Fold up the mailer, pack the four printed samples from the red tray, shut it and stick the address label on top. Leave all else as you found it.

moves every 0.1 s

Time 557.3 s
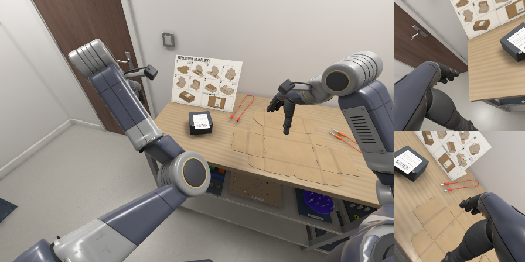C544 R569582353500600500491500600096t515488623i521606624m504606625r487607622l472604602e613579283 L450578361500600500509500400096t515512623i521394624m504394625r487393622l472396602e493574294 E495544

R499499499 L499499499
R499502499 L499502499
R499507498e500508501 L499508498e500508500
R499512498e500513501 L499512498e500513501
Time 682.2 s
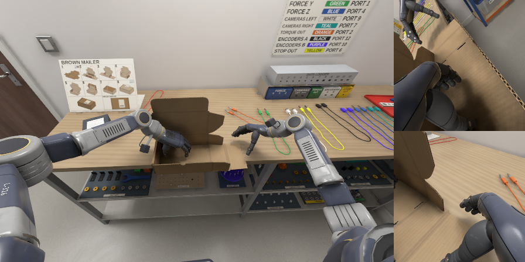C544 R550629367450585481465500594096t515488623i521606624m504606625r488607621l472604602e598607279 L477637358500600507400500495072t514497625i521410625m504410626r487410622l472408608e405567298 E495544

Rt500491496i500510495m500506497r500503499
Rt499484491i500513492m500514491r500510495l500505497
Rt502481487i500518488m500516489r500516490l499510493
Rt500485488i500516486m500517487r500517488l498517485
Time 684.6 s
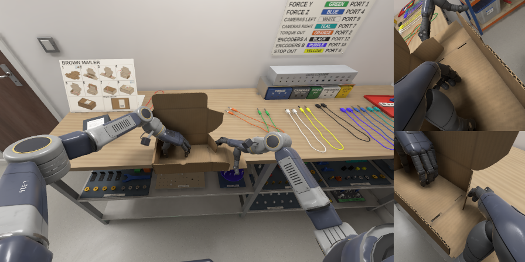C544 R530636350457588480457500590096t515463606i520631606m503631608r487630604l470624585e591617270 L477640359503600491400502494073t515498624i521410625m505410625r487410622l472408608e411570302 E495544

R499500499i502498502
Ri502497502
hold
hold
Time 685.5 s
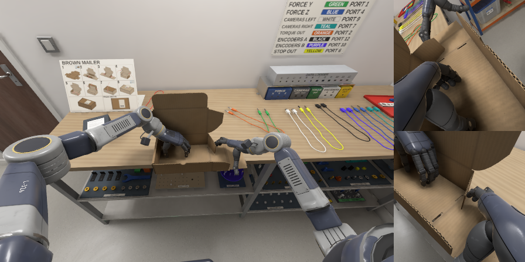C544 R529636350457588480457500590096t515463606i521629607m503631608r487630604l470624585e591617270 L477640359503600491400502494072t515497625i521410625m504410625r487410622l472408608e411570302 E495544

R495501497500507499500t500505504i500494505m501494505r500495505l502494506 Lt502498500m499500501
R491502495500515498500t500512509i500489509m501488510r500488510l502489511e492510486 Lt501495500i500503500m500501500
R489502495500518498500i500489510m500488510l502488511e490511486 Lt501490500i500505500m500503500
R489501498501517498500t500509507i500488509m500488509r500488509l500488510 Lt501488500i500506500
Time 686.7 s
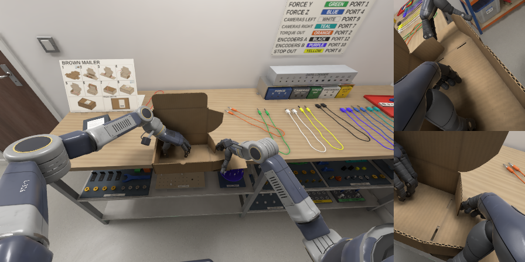C544 R525637354457590497493500600096t515473614i521600626m504601625r488599621l472599605e585622268 L477640359502600491400501493072t514497624i521412625m504409624r487410622l472408608e412570303 E495544

R498499508r500498500
R497499507t500504501 Li500499500
R497499507
R496499507
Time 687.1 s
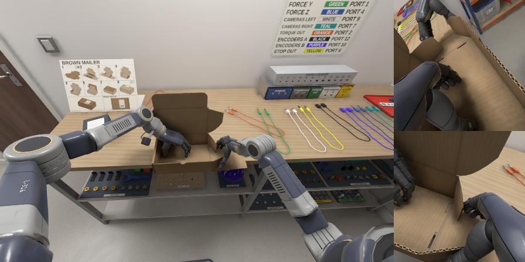C544 R524636357458591497494500600096t516482619i521598626m504601625r488597621l472598606e586620271 L477640359502600491400501493072t514498624i521411625m504410624r487410622l472408608e412570303 E495544

R495499507t500503501i500499500m500499500
R496499506t500504501i500498500
R497500503t500504502i500498501
R498500501t500504502i501498501m500499501
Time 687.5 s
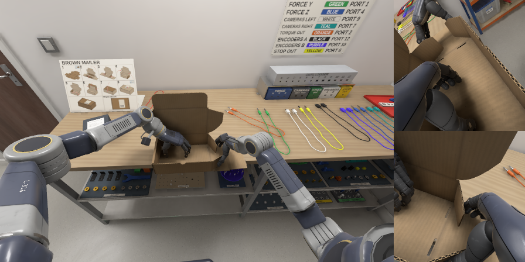C544 R523636360458591497494500600096t515485620i520596627m504600625r488597621l472598606e586619273 L477640359502600491400501493073t514498624i521411625m504410624r487410622l472408608e412570303 E495544

Rt500505502i501498501
R499500500t501506501i501497500m500498500
Rt501512504i500491500m500489499r500497500l500497502
Rt500518505i500487499m500488499r500490500l500491504
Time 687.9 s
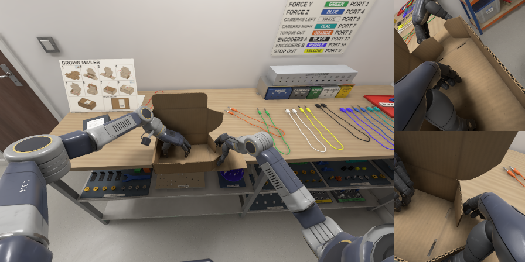C544 R523636360458591497494500600091t515489622i520593627m504596626r488596621l472598606e586619274 L477640359502600491400501493073t514498624i521411625m504410624r487410622l472408608e412570303 E495544

Rt500519505i500487498m500489499r500490500l500491503
Rt501519504i501489499m500493500r500490500l500491502
Rt501516502i501491499m500493500r500492500l500493500
Rt501508500i500494499r500492500l500495499
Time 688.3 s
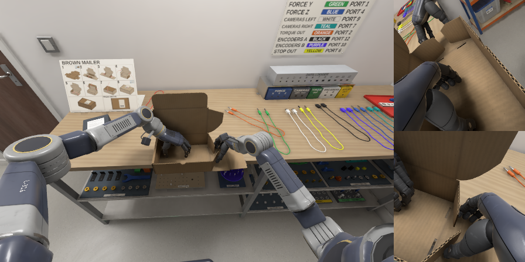C544 R523636360458591497494500600058t514508627i521579626m504584625r488584621l473584611e586619274 L477640359502600491400501493073t514498624i521411625m504410624r487410622l472408608e412570303 E495544

Rt501498500i500515501m500513501r500517500l499516494
Rt501492499i500519501m500516500l499519494
R498500500t501492499
R497500501t501492499i501506499r500504499l500504499
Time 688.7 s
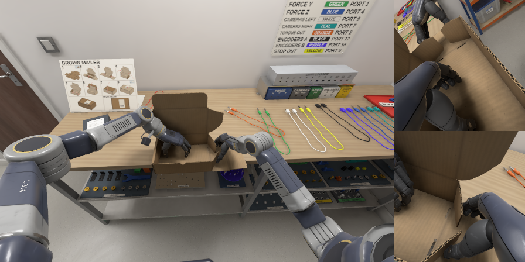C544 R523636360458591497494500600073t514505627i520593627m504595626r488598622l472598605e586619274 L477640359502600491400501493073t514498624i521411625m504410624r487410622l472408608e412570303 E495544

R496500502t502492498i501503499m500502500
R495500501t502493498i501503499r500499500l500499501
R495500501t502495499m500499500r500496500l500503498
R495500501t502502501i500499500m500497500r500493500l500497501
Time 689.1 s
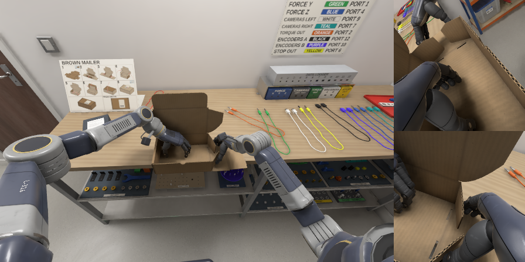C544 R521636360458591497494500600087t513496624i520597626m504598625r488599621l472600605e585619275 L477640359502600491400501493073t514498624i521411625m504410624r487410622l472408608e412570303 E495544

R496500501t502505502l501494503
Rt502504501m499500500r500503500l499500500
Rt502502500m500501500l500504498
Ri501500500
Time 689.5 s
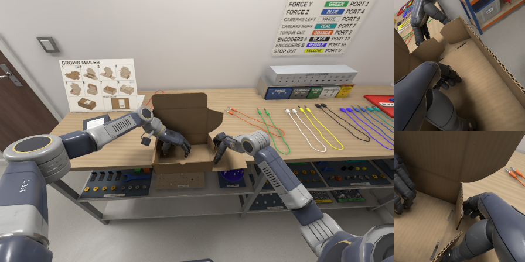C544 R521636361458591497494500600083t513498625i520596626m504596625r488596621l472596607e585619275 L477640359502600491400501493073t514498624i521411625m504410624r487410622l472408608e412570303 E495544

Rt502501500
R496500500t502500500i501501500m500501500
R492500500
R489500500t502499500l499502499
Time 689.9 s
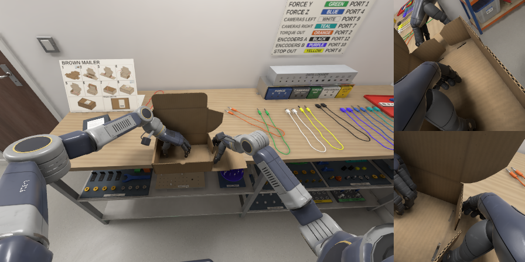C544 R519636361458591497494500600084t513498625i520596626m504597625r488599621l473597606e584619276 L477640359502600491400501493073t514498624i521411625m504410624r487410622l472408608e411570303 E495544

R487500499e499498506
R485500499i501502500
R484500499
R482500499m500501500
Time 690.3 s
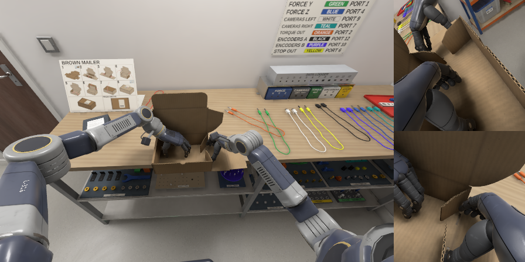C544 R514636360458591497494500600085t513497625i519597626m504597625r488599621l473596606e583618278 L477640359502600491400501493073t514498624i521411625m504410624r487410622l472408608e411570302 E495544

R479500499
R483500499t503501500
Rt502502501i501500500m500499500
R497500500
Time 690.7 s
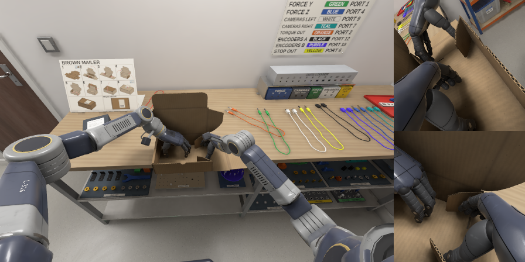C544 R509636360458591497494500600084t514498625i520597626m504597625r488599621l473596606e581618281 L477640359502600491400501493073t514498624i521411625m504410624r487410622l472408608e412570303 E495544

Rt501500500
R499500500
Rt501500500m500501500
R498500500t501496500i500503500m500504500r500503500l499504498
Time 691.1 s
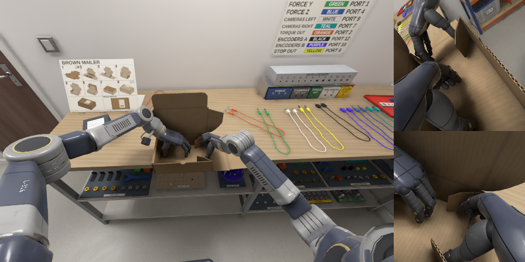C544 R508635360458591497494500600082t514499625i521596626m504597625r488599621l473596606e581618281 L477640359502600491400501493073t514498624i521411625m504410624r487410622l472408608e412570303 E495544

R498500499t501492499i500507499m500507500r500506500l499506497
R497500499t501490498i500508499m501508500r500506500l499507497
Rt501491497i500507498m501507499r500504500
R498500499t501492497m501506499l500503498
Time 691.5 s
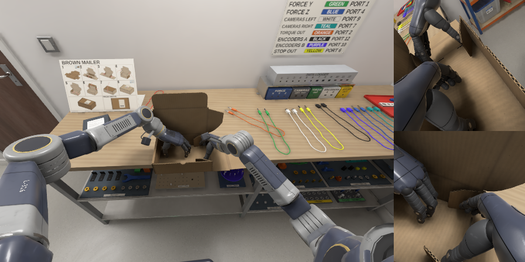C544 R508636360458591497494500600095t514492624i521604625m503602626r488605621l472603603e581618281 L477640359502600491400501493073t514498624i521411625m504410624r487410622l472408608e412570303 E495544

R498500499t501493498i500502499m501506499
R498499500t501494498
R498499500500499500500t501495499i500501500l500502499
Rt501503501i501500500m501500500l500501500
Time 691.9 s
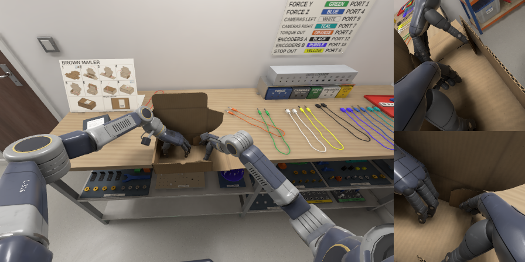C544 R507635360458591497494500600096t515486622i521602625m503605625r488606621l472604602e581618281 L477640359502600491400501493073t514498624i521411625m504410624r487410622l472408608e412570303 E495544

R499500500t500509502i500499500m501498500
Rt500507502l500499501
Ri500501500
Rt501499500m500501500
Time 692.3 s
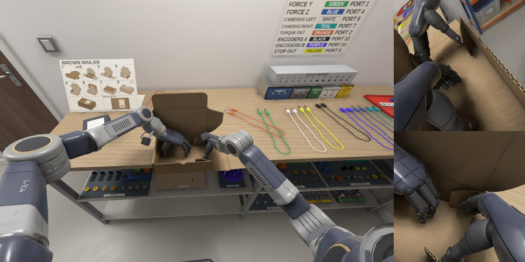C544 R507635360458591497494500600092t514495625i521602625m504603626r488606621l472604602e581618281 L477640359502600491400501493073t514498624i521411625m504410624r487410622l472408608e412570303 E495544

Rt501497500m500502500
R505500501
R521500502m500501500r500499500l500499501
R534499503m500500499r500498500l500498501e514499487
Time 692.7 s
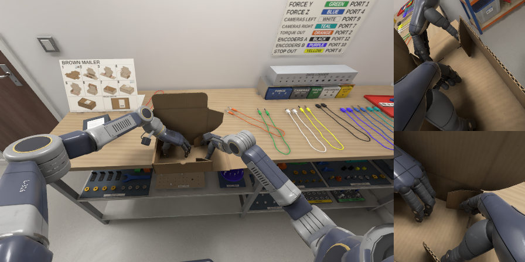C544 R511635360458591497494500600095t515493624i521602625m504604626r488606621l472604603e582618279 L477640359502600491400501493072t514498624i521411625m504409624r487410622l472408608e412570303 E495544

R537497503501500500500r500497500e515499485
R535495500504499501500t500499500e512502481
R530492496508497502500
R524489491513496502500
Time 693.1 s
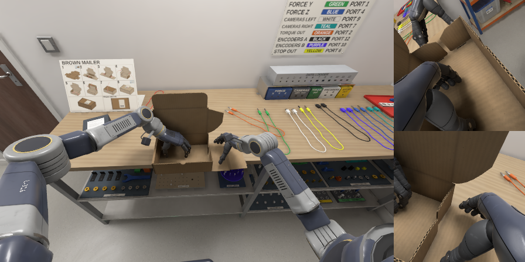C544 R526633360456590502492493599096t515491624i521603625m504603625r488603621l472600605e587620270 L477640359502600491400501493073t514498624i521411625m504410624r487410622l472408608e412570302 E495544

R519485487517495502500
R516483485519494503500
R516483485520494504500
R516483485520494504500e477513461
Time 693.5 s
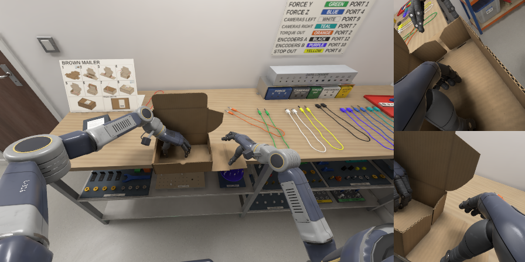C544 R533627355452585521485469594096t515491624i521603625m504603625r488603621l472600605e581627251 L477640359502600491400501493073t514498624i521411625m504410624r487410622l472408608e412570303 E495544

R516483485520494503500
R514486488517495502500e468510478
R507492494510497501500e479506491
hold
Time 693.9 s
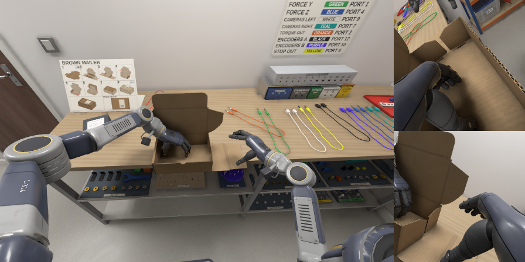C544 R540619351446574540481443580096t515491624i521603625m504603625r488603621l472600605e569631242 L477640360502600491400501493073t514498624i521411625m504409624r487410622l472408608e412570303 E495544

hold
hold
hold
R504508494503499501500t500503500i500499500m500497500r500497500l500497502e465506497
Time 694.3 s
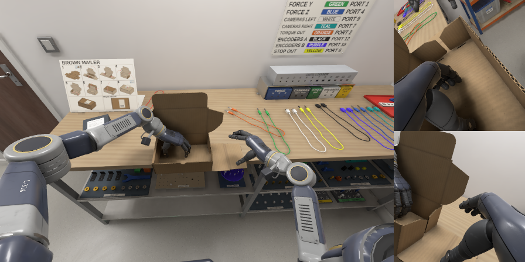C544 R539619351446574540481443580096t515491624i521603625m504603625r488603621l472600605e569631242 L477640359502600491400501493073t514498624i521411625m504410624r487410622l472408608e412570303 E495544

R507514489508498502500t500511500i500491500m500488500r500489500l500490504
R506514488511497502500t500512500i500489500m500487500r500487500l500489504
R507517485512496502500t500511500i500489500m500487501r500488500e441495513
R509524480514495502500t500510500i500489500m500490501r500494500l500494501e465494505
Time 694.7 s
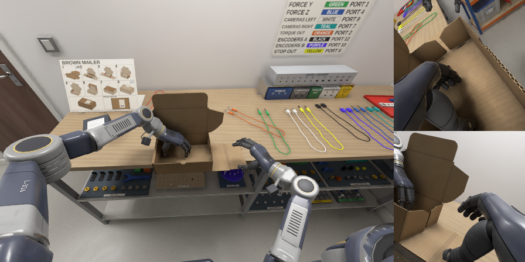C544 R543624347443567547480433571074t515502624i521592626m504591625r488591621l472589609e538632245 L477640359502600491400501493072t514498624i521411625m504409624r487410622l472408608e412570303 E495544

R512528478517494502500t500506500i500496500m500495500r500495500e485497500
R513529478518494503500t500504500i500496500m500496500r500495500e501500497
R513528478518494503500i500499500e513503495
R513528478518494503500t500512499i500493499m500496499e521504495
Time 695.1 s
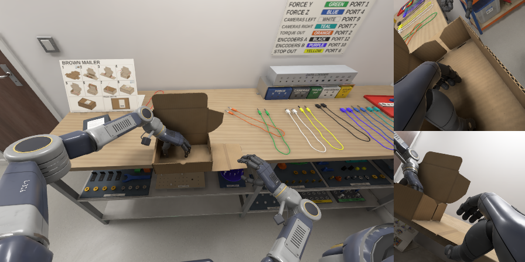C544 R548637336435548559479414547059t515510625i521585626m504583626r488583621l472585609e535631244 L477640359502600491400501493072t514498624i521411625m504409624r487410622l472408608e412570303 E495544

R513528479517494503500t500502500i500499500m500499500e527505496
R513528480517495503500t500512499i500493500m500497500
R509531489514496502500t500495500i500501500m500502500
R502536502510497501500
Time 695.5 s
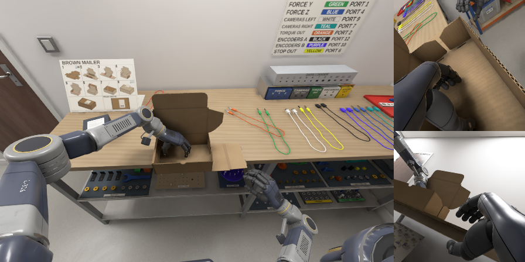C544 R553649329429529564481404522046t515519624i521579625m504580625r488583621l472585609e547633243 L477640360502600491400501493072t514498624i521411625m504409624r487410622l472408608e412570303 E495544

R497535514505498501500m500502500
R496529523501499500500
R496517526
R497504524499500498500
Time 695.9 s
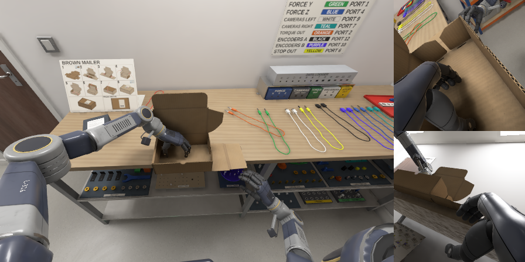C544 R551660338427525564481403517056t515512624i521582625m504582625r488583621l472585609e566632249 L477640360502600491400501493073t514498624i521411625m504410624r487410622l472408608e412570303 E495544

R499491517498500498500
R502482508498500498500
R503477502497500496500
R503474501496499495500
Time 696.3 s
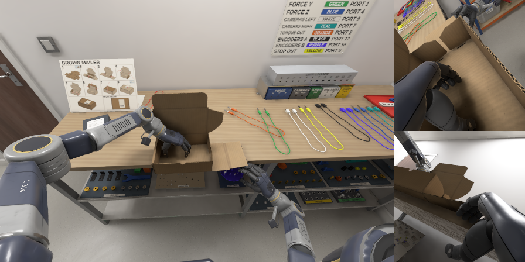C544 R552654342428531563477405520055t515512624i521582625m504582625r488583621l472585609e565632248 L477640359502600491400501493073t514498624i521411625m504410624r487410622l472408608e412570303 E495544

R502473502495496494500
R500472502494493492500
R497470504493491492500
R495468505494487492500
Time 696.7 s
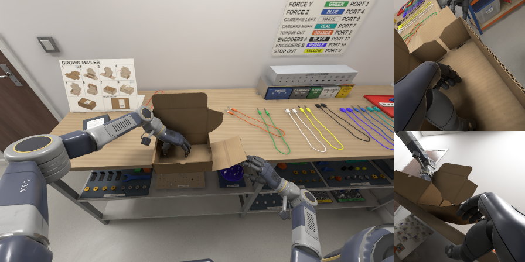C544 R552644343427542554466409525055t515512624i521582625m504582625r488583621l472585609e565632247 L477640359502600491400501493073t514498624i521411625m504410624r487410622l472408608e412570303 E495544

R493468506495484492500m500501500
R491471507497483493500
R488475508498482496500
R485477510499482498500
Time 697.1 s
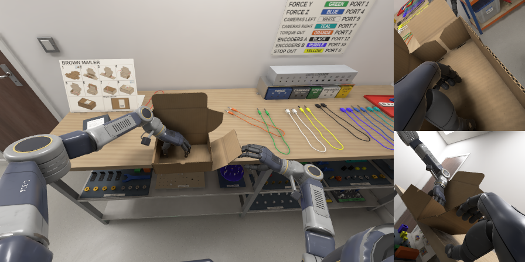C544 R548630345421554530450416519055t515511624i521582625m504582625r488583621l472585609e580627257 L477640359502600491400501493073t514498624i521411625m504410624r487410622l472408608e412570303 E495544

R481478512500482499500m500502500e526480536
R476480514500483501500e519479540
R472484516500485502500
R468489516500488502500
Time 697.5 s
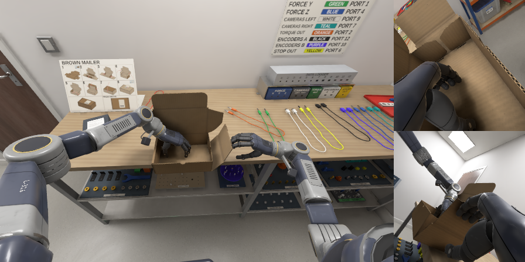C544 R538621351416554508447416506056t515511624i521582625m504583625r488583621l472585609e588618274 L477640359502600491400501493073t514498624i521411625m504410624r487410622l472408608e411570303 E495544

R466493515500490501500
R465496515500493499500m500499500
R467499512501496496500
R469501508501498491500e497492513
